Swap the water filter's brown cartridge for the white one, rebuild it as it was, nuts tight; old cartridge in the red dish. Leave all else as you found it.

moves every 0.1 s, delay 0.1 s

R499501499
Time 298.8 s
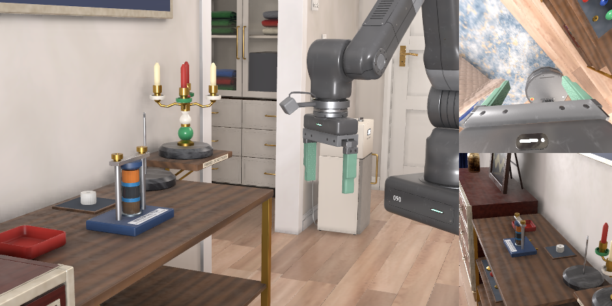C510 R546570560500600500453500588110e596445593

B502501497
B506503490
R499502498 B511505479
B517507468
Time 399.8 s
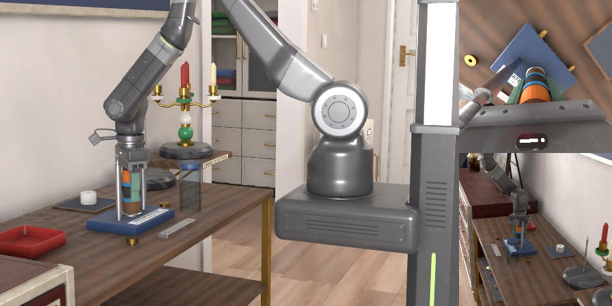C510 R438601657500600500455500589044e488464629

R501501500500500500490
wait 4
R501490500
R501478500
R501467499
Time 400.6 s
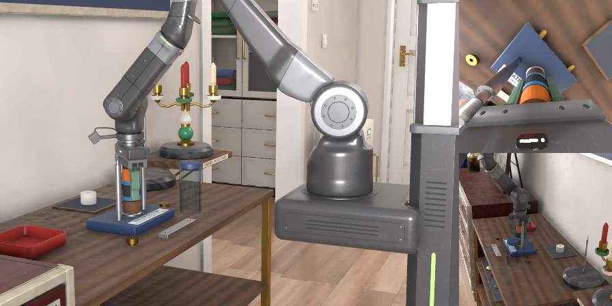C510 R438599657500600500455500590044e488464629

R501462499
R501456500
R501457499
R501459498
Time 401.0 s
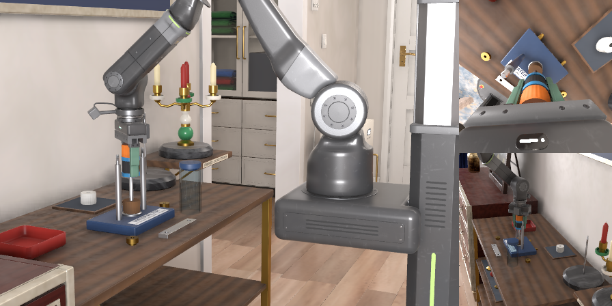C510 R438583657499600500455500589044e497455627

R500460495
R496463488
R494467480
R491479472
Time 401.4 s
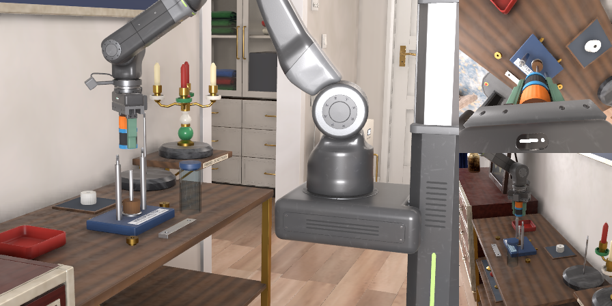C510 R437568654499600500456500590044e507448623

R488492466
R486509461
R486522459
R488533462
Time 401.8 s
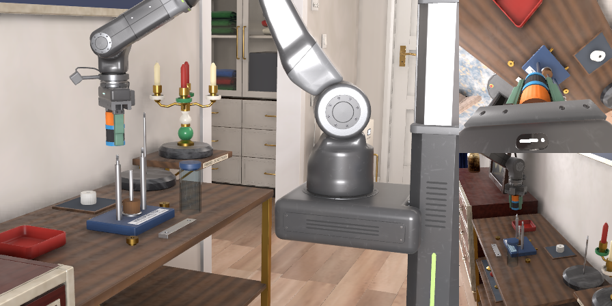C510 R431565638500600500455500590044e507447617

R489540467
R491544473
R493547478
R495550483
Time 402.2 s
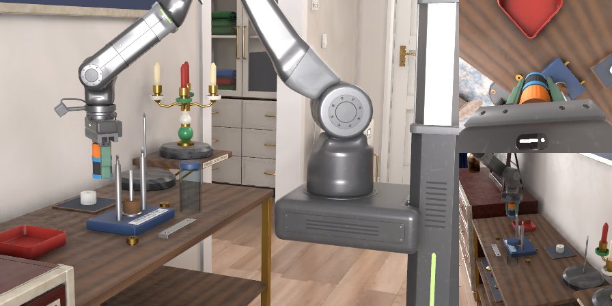C510 R426582625500600500455500589044e496455610

R497551487
R498549491
R499546494
R501539497
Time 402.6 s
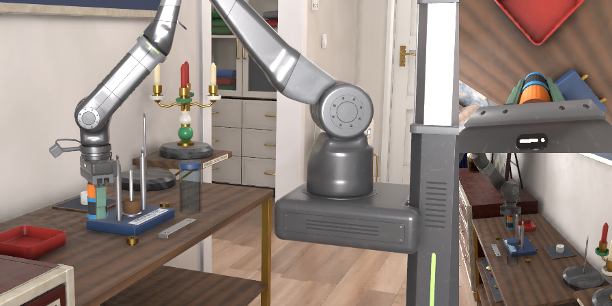C510 R425604620500600500455500589044e484467606

R502530499
R501520500
R501512500
R502505500
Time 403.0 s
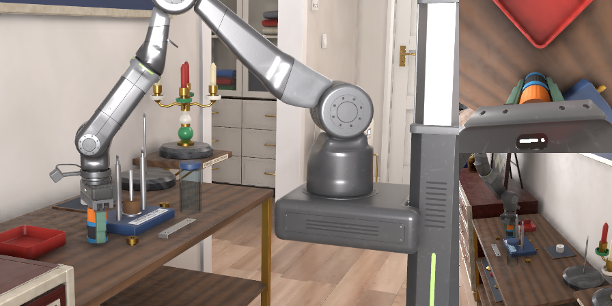C510 R424616619500600500455500589044e476476605

hold
hold
R501501500500500500516
hold
hold
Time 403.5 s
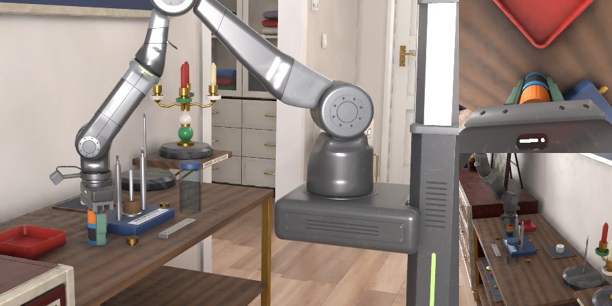C510 R424616619500600500455500589048e476477605

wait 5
R501500501
hold
hold
hold
R502487500
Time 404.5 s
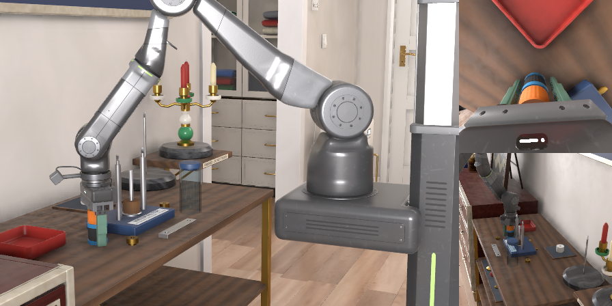C510 R424616619500600500455500589060e476477605

R502472500
R501461500
R501457500
R502453501
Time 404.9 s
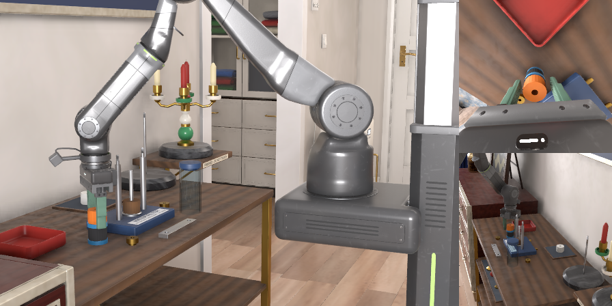C510 R424606619500600500455500589060e481470606

R503451503500500500497
R505450508
R507449515
R510453525
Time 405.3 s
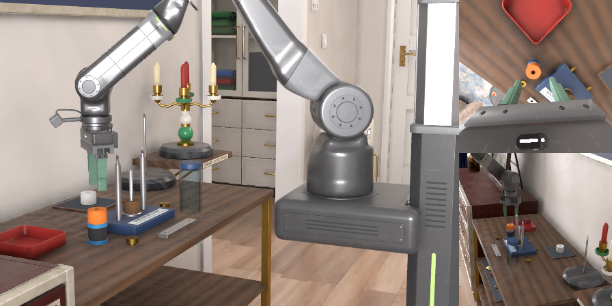C510 R425582622500600500455500589057e493458607

R513459533
R517471541
R519482546
R519500548
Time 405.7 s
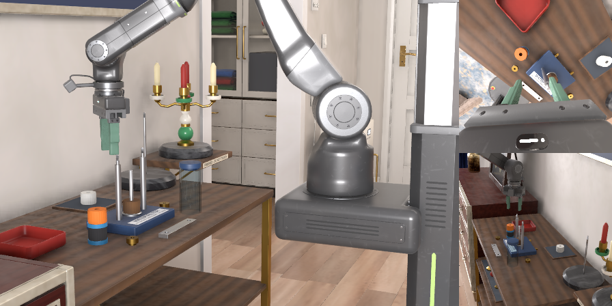C510 R430568634499600500455500589057e505449614

R518516545
R515534536
R511543525
R506542513
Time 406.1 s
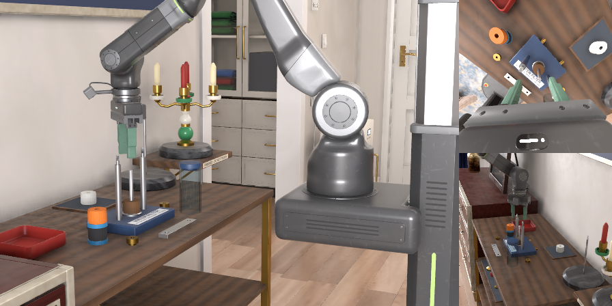C510 R437576655500600499455501589057e504450623

R504533504
R502521500
R501512500
hold
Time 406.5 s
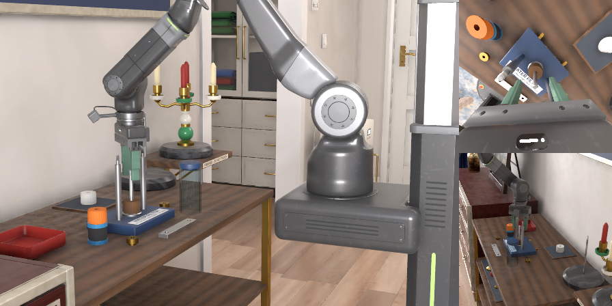C510 R438588657500600500455500589057e496457627

hold
hold
hold
R501511499
R501521499
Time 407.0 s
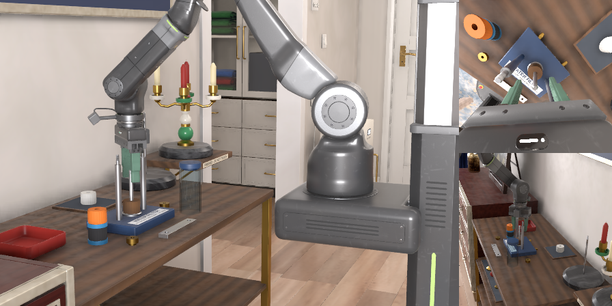C510 R438589657500600500455500589057e495457627

R501529499
R501529499
R502523499
R502515500
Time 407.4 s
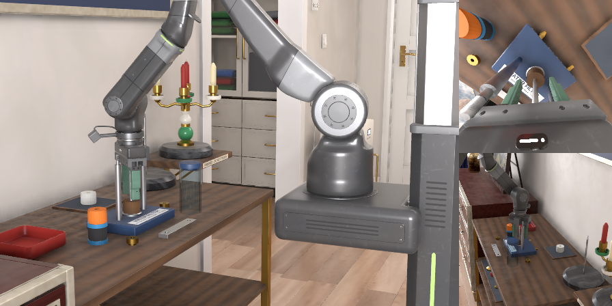C510 R438599657500600500455500589057e489463628

R501507500
hold
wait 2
R502501499500500500478
hold
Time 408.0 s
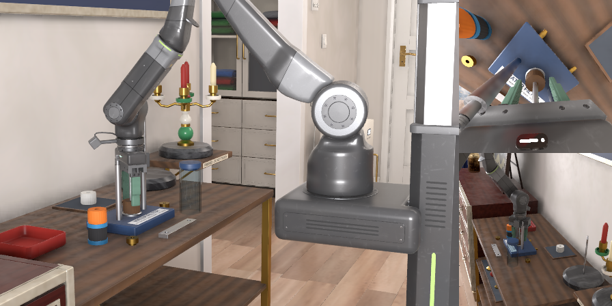C510 R438603657500600500455500589057e487466629

hold
R501500500
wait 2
R501500500501500500493
R501500500501500500504
hold
